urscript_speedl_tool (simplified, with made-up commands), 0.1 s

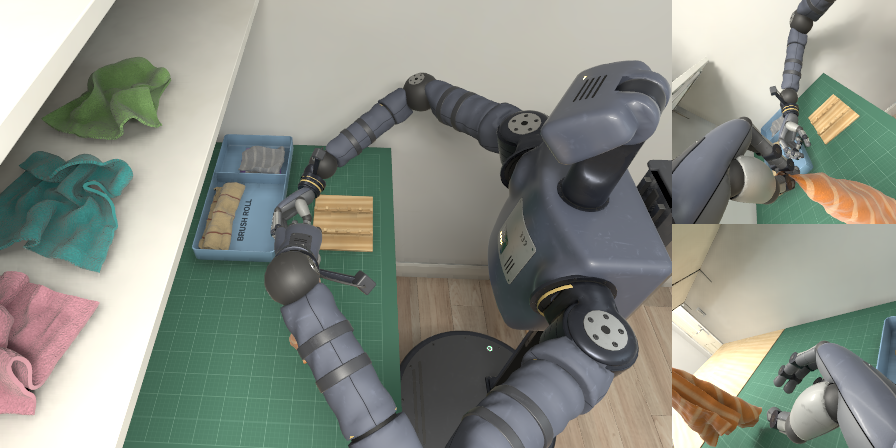R -93 887 671, 20 29 -94, -98 0 -21, 24, tips 15 28 124, 23 66 125, 6 66 125, -10 41 65, -21 39 60. L -54 711 485, -11 97 21, -11 20 -97, 0, tips 12 -39 125, 23 -45 124, 7 -50 126, -10 -43 56, -22 -42 51. Base. Camera 1840, 0 78 63, 100 0 0

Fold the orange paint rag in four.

right: speedl(in_tool([-0.003, 0.002, 0.009, 0.14, 0.05, -0.06]), a=5)
right: rq_move(191)
right: set_thumb([0.000, 0.000, 0.000])
right: set_index([0.000, 0.000, 0.000])
right: set_middle([0.000, 0.000, 0.000])
right: set_ring([0.000, 0.000, 0.000])
right: set_little([0.000, 0.000, 0.000])
left: speedl(in_tool([0.015, -0.009, -0.001, 0.04, 0.11, 0.48]), a=5)
left: rq_move(255)
left: set_thumb([0.000, 0.000, 0.000])
left: set_index([0.000, 0.000, 0.000])
left: set_middle([0.000, 0.000, 0.000])
left: set_ring([0.000, 0.000, 0.000])
left: set_little([0.000, 0.000, 0.000])
set_base([0.000, 0.000, 0.00])
